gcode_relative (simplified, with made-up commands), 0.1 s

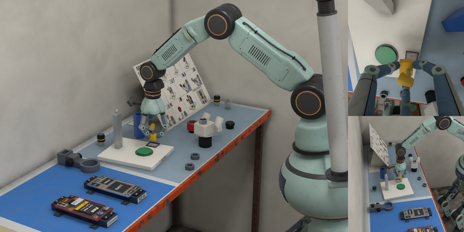R 530 -190 835, 2 1 -100, -62 -79 -2, 30, tips 0 -23 146, 21 11 146, -19 11 145. Base. Camera 105 1735 1683, 16 -92 -37, -99 -17 -1

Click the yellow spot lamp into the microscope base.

G91 G1 X0.6 Y-3.3 Z-3.4 A0.1 B0.0 C-1.7 S15.0
